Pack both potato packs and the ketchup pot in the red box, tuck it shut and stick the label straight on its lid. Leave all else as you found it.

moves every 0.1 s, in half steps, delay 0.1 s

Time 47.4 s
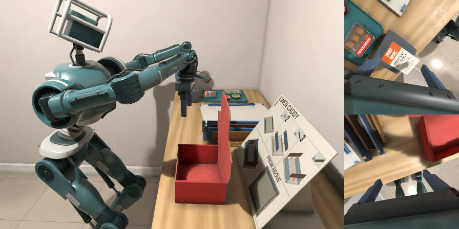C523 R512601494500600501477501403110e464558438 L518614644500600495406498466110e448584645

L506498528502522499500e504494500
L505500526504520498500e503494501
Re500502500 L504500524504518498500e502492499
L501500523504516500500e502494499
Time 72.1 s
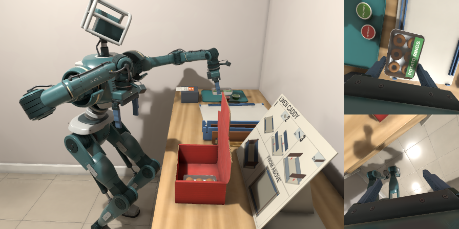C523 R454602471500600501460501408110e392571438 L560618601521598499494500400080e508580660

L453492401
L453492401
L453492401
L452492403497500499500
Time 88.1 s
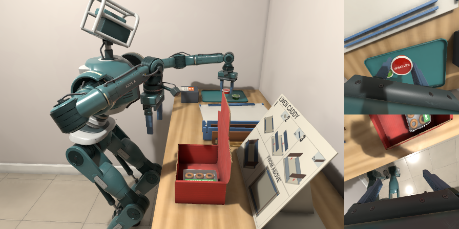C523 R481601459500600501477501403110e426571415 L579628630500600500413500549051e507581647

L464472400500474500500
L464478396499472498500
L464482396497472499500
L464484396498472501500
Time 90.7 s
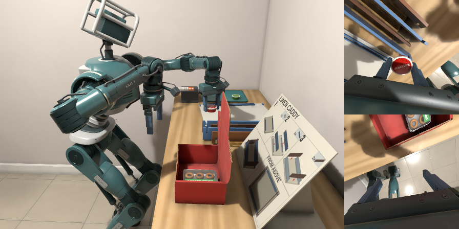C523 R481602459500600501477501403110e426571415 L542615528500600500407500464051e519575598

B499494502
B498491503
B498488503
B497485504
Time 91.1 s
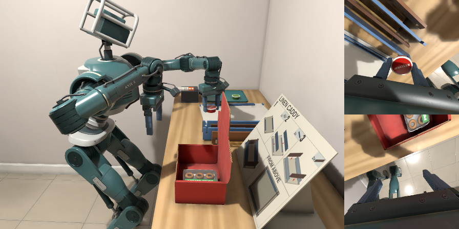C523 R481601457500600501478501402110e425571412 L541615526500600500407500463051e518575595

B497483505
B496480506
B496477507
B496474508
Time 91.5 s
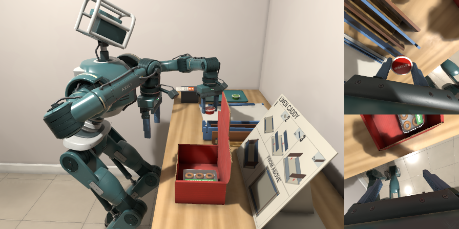C523 R479601451500600501479501402110e424571404 L538615521500600500408500462051e513575589

B495472508
B495470509
B495468509
B494467510
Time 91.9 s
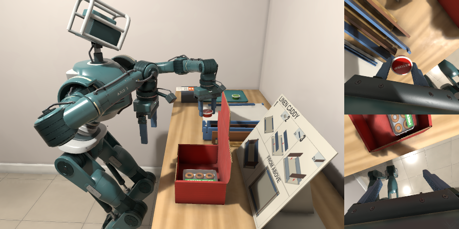C523 R477601441500600501482501402110e423571392 L534615512500600500409500459051e508575579

B494465510
B494463511
B494462511
B493462512
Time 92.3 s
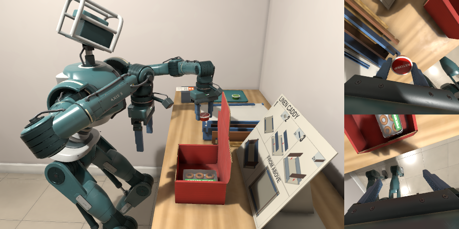C523 R475602428500600501485501401110e423571378 L529615501500600500410500457051e501575568

L500500500 B493461512
B493460512
B493460511
B493460512
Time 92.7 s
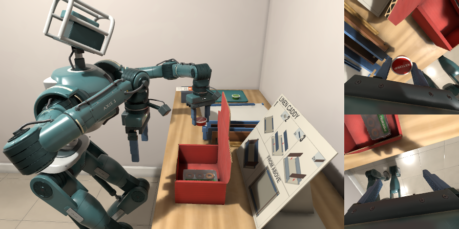C523 R473602414500600501489501401110e422571362 L524615489500600500412500453051e494575554

B493460512
B493460512
B494461511
B494462511
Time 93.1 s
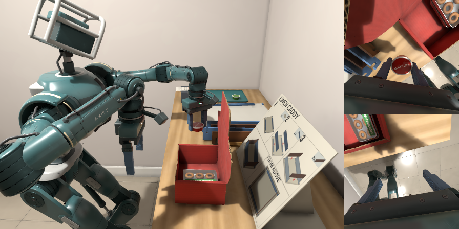C523 R471602400500600501492501400110e422571346 L520615477500600500413500450051e487575541

B494464511
B494465511
B494466510
B494468509
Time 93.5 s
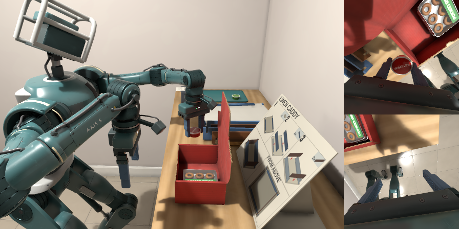C523 R470601387500600501495501400110e423571332 L516615466500600500415500447051e481575529

B495470509
B495472508
B496475507
B496477507
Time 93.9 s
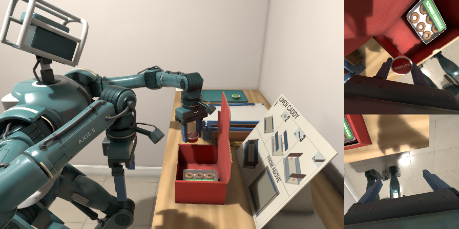C523 R469602376500600501498501400110e424571321 L514615456500600500416500445051e477575519

B496480506
B497482505
B498485504
B498488504
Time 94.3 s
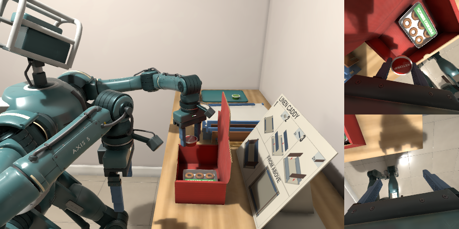C523 R469601369500600501500501400110e424571314 L512615450500600500417500444051e475575513

B498492503
B499494502
hold
hold
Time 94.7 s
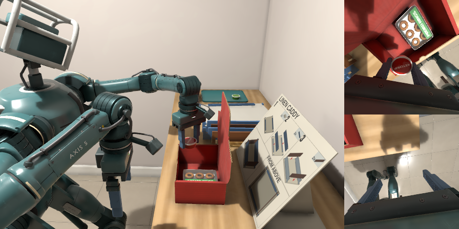C523 R469601367500600501500501400110e425571311 L512615447500600500418500443051e474575510

hold
hold
hold
L518524505
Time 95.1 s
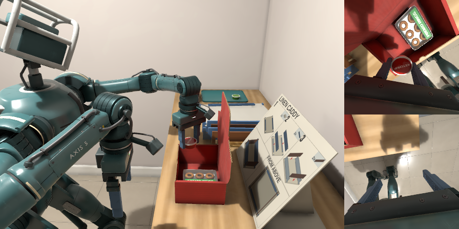C523 R469602367500600501500501400110e425571311 L512615447500600500418500443051e474575510

L533552512
L532578508
L520590502
L513590501
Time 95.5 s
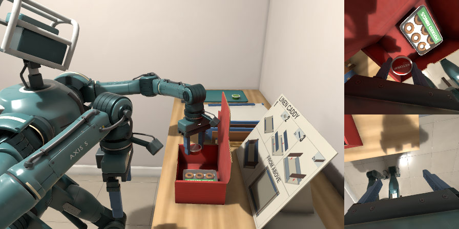C523 R469602367500600501500501400110e425571311 L517627449500600500418500443051e474582509

L509578501
L504556498
L500538500e501512497
L498520501
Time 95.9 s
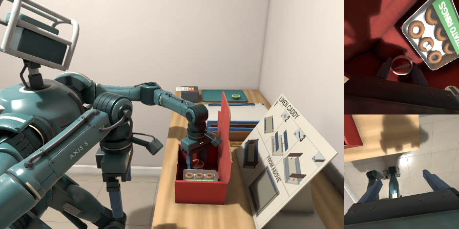C523 R469602367500600501500501400110e425571311 L519642449500600500418500443051e474589509

L500506500500500500513
hold
L500500500
hold
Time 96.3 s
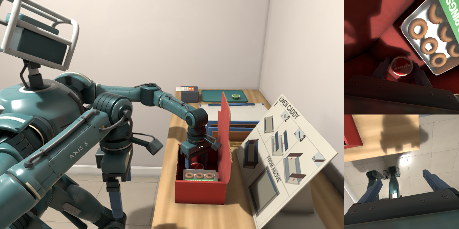C523 R469602367500600501500501400110e425571311 L519644449500600500418500443064e474589509

hold
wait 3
L501500502
hold
hold
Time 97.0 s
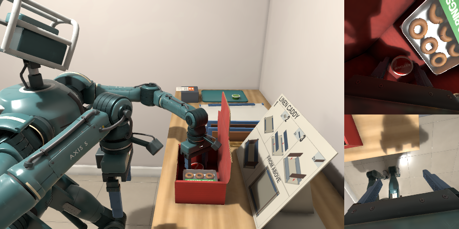C523 R469602367500600501500501400110e425571311 L519644449500600500418500443064e474589509

hold
R531500506502490499500 L496464500
R561498511504476498460 L492424501
R572498515504464500460 L492400501
R572500515506454498460 L487394501
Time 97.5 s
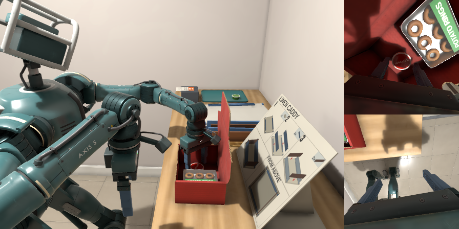C523 R477601368500600503512503401102e432570314 L518634449500600500418500443064e474583510

R572500515507448497460 L476396510498502501500e493448520
R569498514507448497460e542492526 L462410523492506501470e488458544
R570498516507448495460 L447432544483518501500
R570498516506450493463 L441450565474528500500
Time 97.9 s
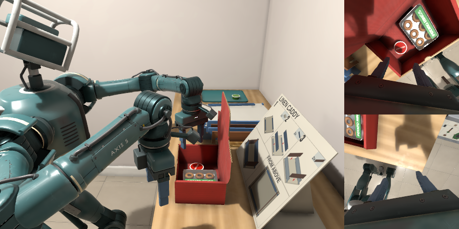C523 R492601371499600508548507412066e441569320 L511613453501600496416498446060e472575520

R570500516506450493500 L457464582468532501500
R572500517506448493500 L482472590467532499500
R572500517508448492500 L521480589468532496500
R569500518508450492500 L556488580467532495500
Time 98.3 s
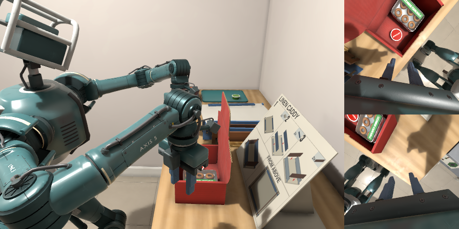C523 R508601375500599512577508437033e451569328 L505605470500596473406491468034e462580542

R570500516507450491500 L582496565468532492500
R569502518504450489500e539494544 L594500551469530489500
R565502520504452489500 L597502534471528488500
R561502520507454491500 L595504522471526488500
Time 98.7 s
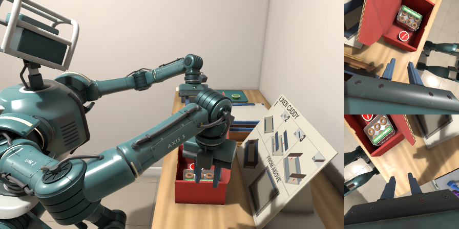C523 R522601378500599517595505469034e460568337 L523603484497587451401493493034e463583540

R560504522505462491500 L586508509478520490500
R556508524501474493500 L576508495487512490500
R537506519500486496500 L551506491495504493500
R515502509
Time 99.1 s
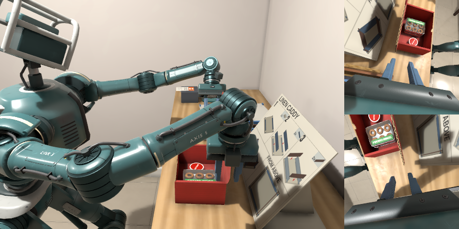C523 R534602383501598520600501494034e467569348 L540605485496579439400499506034e470580525

hold
R500498500 L501498497500500500500
L502500499500500500500
L501500497
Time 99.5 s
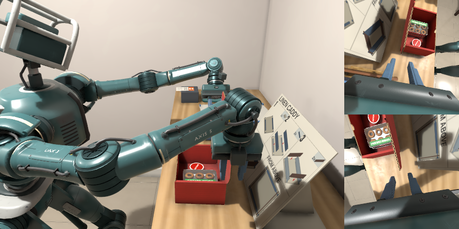C523 R535602384501598521600500494034e467569349 L541605485496579438400500506034e471579524

R502496514500502500500 L501500482
R507494536502502499500 L505498456500502500500
R507494547502502499500 L506498443
R506496545 L505498446
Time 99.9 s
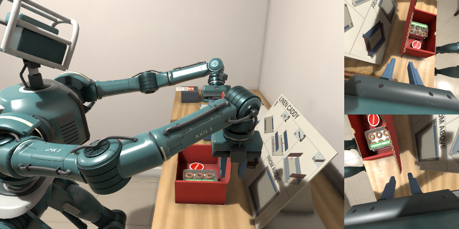C523 R536601388502598521600500493034e468568352 L542604479496579438400500507034e472579520

R503496532 L501500462
R501498513
hold
R500500500500500500466 L500498500499500498466
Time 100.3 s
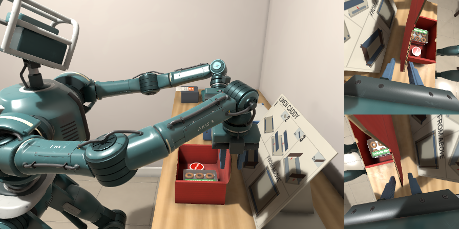C523 R537601394502598521600500493034e469568355 L542604472496579439400500507034e473579517

hold
L500500500500500500500
hold
hold
